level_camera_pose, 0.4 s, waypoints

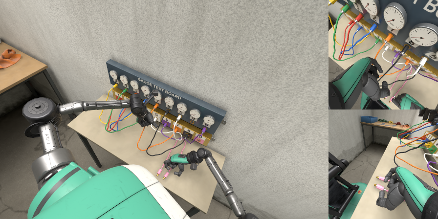R 116 907 304, -25 87 -42, -85 0 52, 15, tips 17 26 106, 17 68 108, 6 43 74, -10 41 66, -21 39 60. L 13 731 483, 60 74 -30, 38 -59 -71, 15, tips 17 -26 107, 17 -68 108, 6 -43 74, -10 -40 66, -22 -39 59. Base. Camera 967, 7 77 63, 100 -8 0
R529727326475587458415500552015t500500500i500500500m500500500r500500500l500500500 L503683371560574470538441429015t500500500i500500500m500500500r500500500l500500500 B500500500

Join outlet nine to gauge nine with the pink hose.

R529732328476588459414500550017l500501498 L500684360537581454495453412016t500501500i499500501m500500499r500500499l501500499
